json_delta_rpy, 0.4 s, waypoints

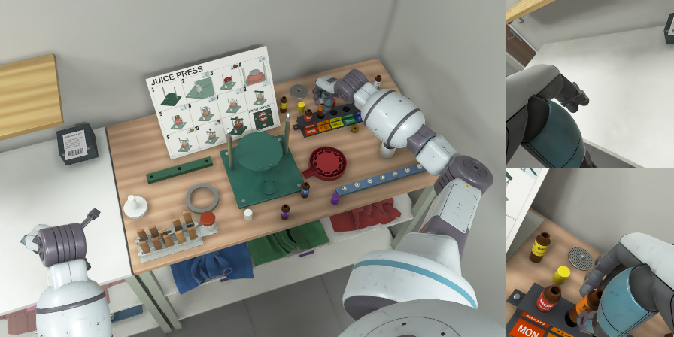R 397 -940 99, 2 -1 -100, 66 -75 2, 18, tips 21 40 153, 33 79 154, 8 78 154. L 808 -34 291, 0 0 -100, -100 0 0, 119, tips 21 13 152, 30 -130 154, 6 -130 154. Base. Camera 157 163 1406, 23 -48 -84, -91 -41 -1

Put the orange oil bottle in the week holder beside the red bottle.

{"right": {"position": {"x": -0.1, "y": -0.2, "z": -28.5}, "grip": 0.03, "thumb": {"thumb_x": 1.1, "thumb_y": 10.1, "thumb_z": -2.5}, "index": {"index_x": -1.0, "index_y": -4.9, "index_z": -1.6}, "middle": {"middle_x": -0.2, "middle_y": -5.2, "middle_z": -1.9}}, "left": {"position": {"x": 0.0, "y": 0.1, "z": -0.3}, "thumb": {"thumb_x": -0.1, "thumb_y": 0.0, "thumb_z": 0.0}, "index": {"index_x": 0.0, "index_y": 0.1, "index_z": 0.0}, "middle": {"middle_x": 0.0, "middle_y": 0.1, "middle_z": 0.0}}}
